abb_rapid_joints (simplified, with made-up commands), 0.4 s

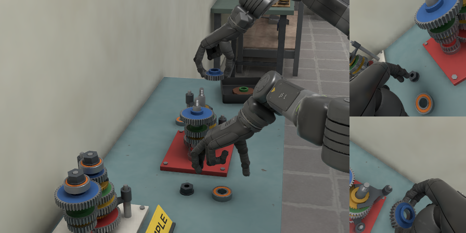R joints 128 32 -100 110 -101 82 -97, 503 -87 1016, 0 -1 -100, 100 -8 0, 45, tips 15 16 124, 24 76 125, 6 76 126, -10 42 56, -22 41 52. L joints 124 61 -116 134 59 -70 81, 437 211 895, 0 0 -100, -100 0 0, 90, tips 15 5 125, 24 -99 125, 7 -99 126, -10 -40 66, -21 -39 60. Torso joints 203. Base. Camera 326 1105 1435, 22 -88 -42, -97 -23 -2
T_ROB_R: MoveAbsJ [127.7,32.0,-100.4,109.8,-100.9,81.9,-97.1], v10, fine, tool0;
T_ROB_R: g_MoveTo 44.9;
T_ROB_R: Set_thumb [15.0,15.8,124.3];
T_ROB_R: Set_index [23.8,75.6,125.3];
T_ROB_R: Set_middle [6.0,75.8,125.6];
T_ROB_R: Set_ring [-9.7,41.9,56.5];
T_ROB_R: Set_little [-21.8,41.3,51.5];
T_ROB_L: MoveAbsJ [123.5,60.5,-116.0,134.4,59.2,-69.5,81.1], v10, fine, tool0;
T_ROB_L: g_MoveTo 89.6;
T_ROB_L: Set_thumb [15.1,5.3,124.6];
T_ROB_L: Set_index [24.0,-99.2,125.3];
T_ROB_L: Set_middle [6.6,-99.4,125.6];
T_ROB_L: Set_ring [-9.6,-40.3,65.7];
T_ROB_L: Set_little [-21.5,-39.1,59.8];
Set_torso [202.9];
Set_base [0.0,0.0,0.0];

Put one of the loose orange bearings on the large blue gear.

T_ROB_R: MoveAbsJ [126.1,18.4,-97.9,98.0,-99.9,81.0,-98.5], v300, fine, tool0;
T_ROB_R: g_MoveTo 30.2;
T_ROB_R: Set_thumb [17.2,45.6,117.4];
T_ROB_R: Set_index [22.1,60.9,122.3];
T_ROB_R: Set_middle [5.9,60.2,121.1];
T_ROB_R: Set_ring [-10.7,42.8,55.6];
T_ROB_R: Set_little [-21.7,42.1,50.6];
T_ROB_L: MoveAbsJ [122.0,60.4,-116.8,134.6,57.1,-69.0,82.2], v30, fine, tool0;
T_ROB_L: g_MoveTo 90.2;
T_ROB_L: Set_thumb [15.2,5.6,124.5];
T_ROB_L: Set_index [23.9,-99.2,125.3];
T_ROB_L: Set_middle [6.7,-99.5,125.6];
T_ROB_L: Set_ring [-9.6,-40.2,65.4];
T_ROB_L: Set_little [-21.2,-39.2,59.3];
Set_base [-0.1,0.1,0.0];
